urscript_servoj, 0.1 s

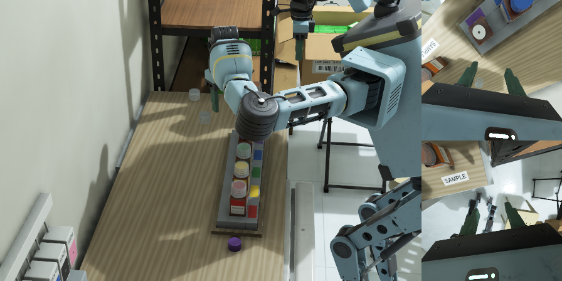R joints 139 15 -91 106 -69 89 -119, 398 -4 179, -1 0 -100, 50 -86 0, 56. L joints 121 71 -77 116 98 -104 -152, 430 369 148, -1 1 -100, 30 95 0, 60. Torso joints 386. Base. Camera -514 1706 1102, 50 -67 -55, -80 -59 -1
servoj([2.4313, 0.2669, -1.5859, 1.8583, -1.2058, 1.5534, -2.0835]) # right
rq_move(125) # right
servoj([2.1150, 1.2453, -1.3421, 2.0168, 1.7084, -1.8229, -2.6582]) # left
rq_move(117) # left
set_torso([0.386])
set_base([0.000, 0.000, 0.0000])

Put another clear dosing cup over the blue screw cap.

servoj([2.4324, 0.2671, -1.5850, 1.8580, -1.2054, 1.5538, -2.0833]) # right
servoj([2.0730, 1.0814, -1.3551, 1.8547, 1.6321, -1.7840, -2.6498]) # left
rq_move(111) # left
set_base([0.000, 0.000, 0.0001])
